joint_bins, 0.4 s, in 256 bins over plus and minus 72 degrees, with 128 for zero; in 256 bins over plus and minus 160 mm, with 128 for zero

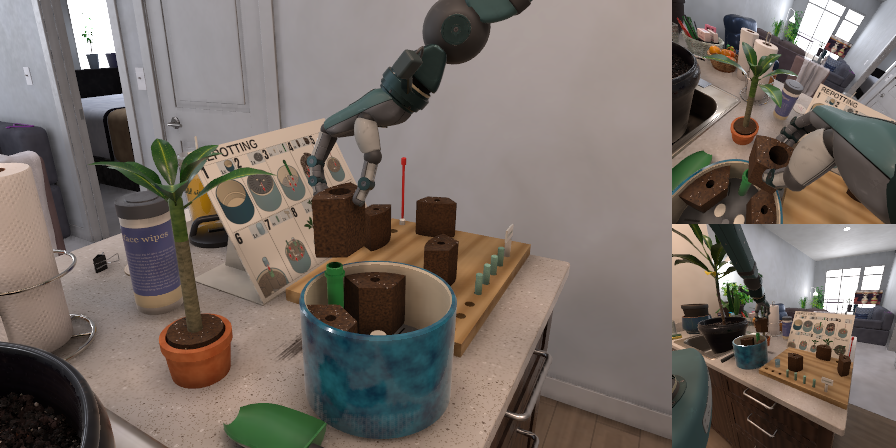R joints -47 24 107 8 30, 443 461 1171, -14 29 -95, 91 41 0, 42, tips 16 17 124, 24 73 125, 7 74 125. Torso joints 790. Base. Camera -84 759 1358, 82 -45 -36, -49 -87 -3

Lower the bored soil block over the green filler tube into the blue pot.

125 130 127 127 128 72 128 128 128 128 128 128 128 128 128 128 128 128 128
